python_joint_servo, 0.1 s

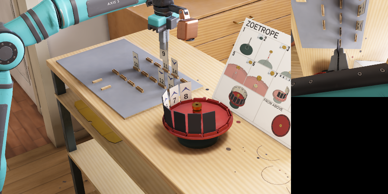R joints -6 13 74 4 93 72, 782 84 188, -3 6 -100, 92 40 0, 1. Camera 178 -1332 888, 30 81 -51, 92 -39 -8
arm.servo_j([-0.097, 0.232, 1.299, 0.061, 1.628, 1.257])
arm.gripper.move(0.001)

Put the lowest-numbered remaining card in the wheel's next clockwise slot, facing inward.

arm.servo_j([0.020, 0.265, 1.239, 0.098, 1.711, 0.903])
arm.gripper.move(0.000)
